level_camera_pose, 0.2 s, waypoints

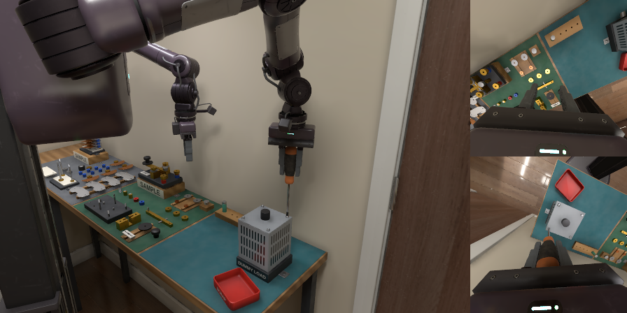R 138 352 819, 0 100 0, -96 0 27, 29. L -161 399 1068, 0 100 0, 24 0 -97, 44. Base. Camera 647, 0 36 93, 100 1 0
R534588455500600500404500527029 L460600517500600500524500403044 B500500500

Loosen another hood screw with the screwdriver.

R535588455500600500402500481000
